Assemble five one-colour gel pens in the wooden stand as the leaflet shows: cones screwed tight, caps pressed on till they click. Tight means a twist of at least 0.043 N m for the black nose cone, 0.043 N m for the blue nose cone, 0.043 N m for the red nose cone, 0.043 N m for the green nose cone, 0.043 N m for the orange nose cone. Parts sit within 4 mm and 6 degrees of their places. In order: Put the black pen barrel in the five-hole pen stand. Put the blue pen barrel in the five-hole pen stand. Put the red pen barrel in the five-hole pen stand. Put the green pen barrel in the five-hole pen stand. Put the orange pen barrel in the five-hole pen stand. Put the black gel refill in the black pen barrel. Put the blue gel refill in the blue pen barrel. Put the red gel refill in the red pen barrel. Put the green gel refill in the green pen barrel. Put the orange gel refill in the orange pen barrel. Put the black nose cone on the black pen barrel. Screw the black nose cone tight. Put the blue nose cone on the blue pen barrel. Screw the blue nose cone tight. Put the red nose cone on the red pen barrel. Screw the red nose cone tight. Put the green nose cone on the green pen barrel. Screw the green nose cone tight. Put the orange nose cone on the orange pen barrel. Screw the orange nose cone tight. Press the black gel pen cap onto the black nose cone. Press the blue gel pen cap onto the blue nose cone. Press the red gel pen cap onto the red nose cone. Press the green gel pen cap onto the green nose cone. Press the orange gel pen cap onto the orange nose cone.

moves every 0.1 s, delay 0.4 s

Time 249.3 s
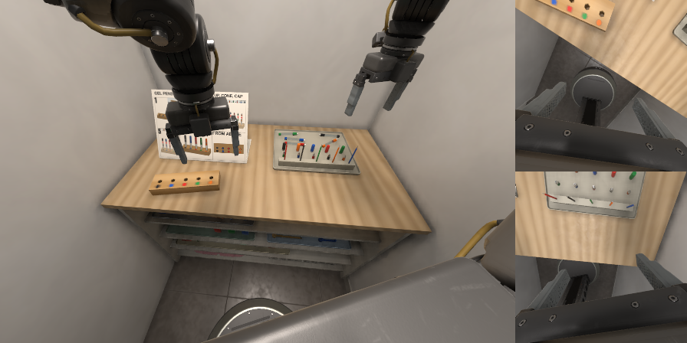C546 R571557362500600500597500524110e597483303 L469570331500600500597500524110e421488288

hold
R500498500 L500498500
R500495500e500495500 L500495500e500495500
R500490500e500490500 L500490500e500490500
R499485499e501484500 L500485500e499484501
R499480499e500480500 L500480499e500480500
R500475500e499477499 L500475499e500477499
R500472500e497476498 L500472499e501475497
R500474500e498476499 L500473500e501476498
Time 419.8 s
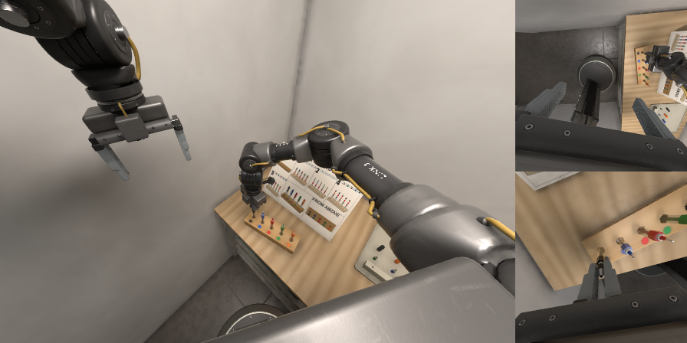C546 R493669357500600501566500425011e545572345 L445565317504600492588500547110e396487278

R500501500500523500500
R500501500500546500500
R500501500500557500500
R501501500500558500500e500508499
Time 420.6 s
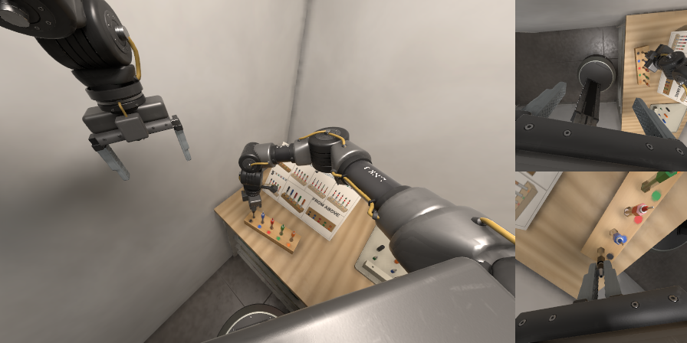C546 R493669357501600500501500400011e546576345 L445565317504600492588500547110e396487278

R501501500500559500500e500500500
R500501500500559500500e500499500
R500501500500559500500e500502500
R500501500500558500500e500500500
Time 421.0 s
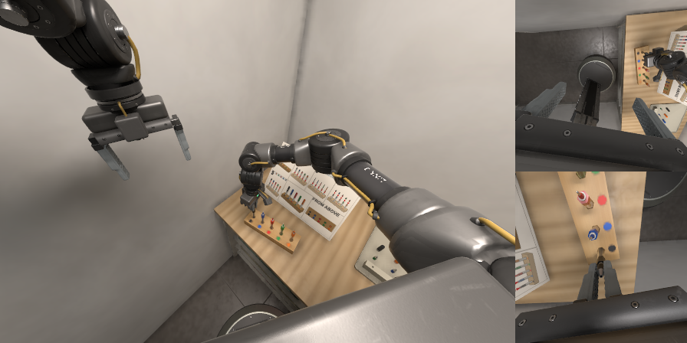C546 R493669357500600500435500424011e546577345 L445565317504600492588500547110e397487278

R500501500500558500500
R500501500500558500500e499500500
R500501500500558500500e498497501
R500501500500558500500
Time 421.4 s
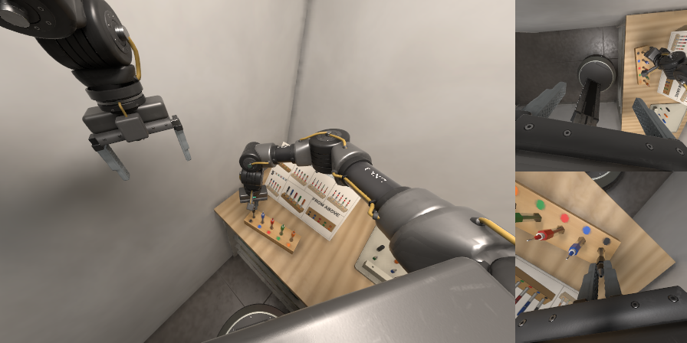C546 R493669357500600500400500506011e547577345 L445565317504600492588500547110e396487278

R500501500500558500500e501503499
R500501500499558500500e501502499
R500501500500558500500e500498500
R500501500500559500500e501501500
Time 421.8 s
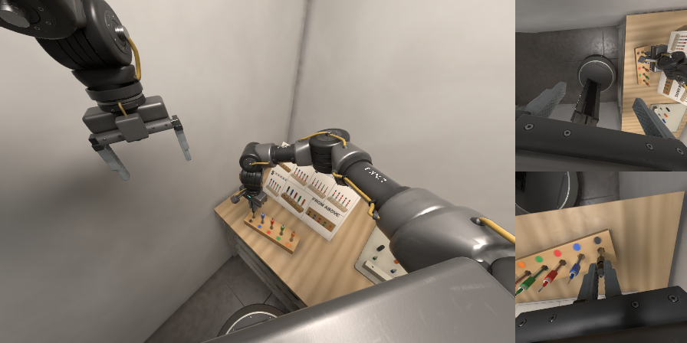C546 R492669357500600500436500577011e547577345 L445565317504600492588500547110e396487278

R500501500500557500500e501499500
R500501500500558501500e502501500
R500501500500558500500e499498500
R500501500500554500500
